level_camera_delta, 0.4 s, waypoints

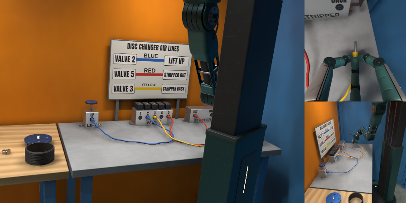R 436 442 1523, 19 88 43, 94 -4 -34, 10, tips 0 -15 151, 13 7 152, 10 -6 134. Base. Camera 1356, 2 24 97, 100 -8 0

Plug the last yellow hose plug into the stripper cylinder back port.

R477502555501471492490t500508496i489494494m500500500 B500500500
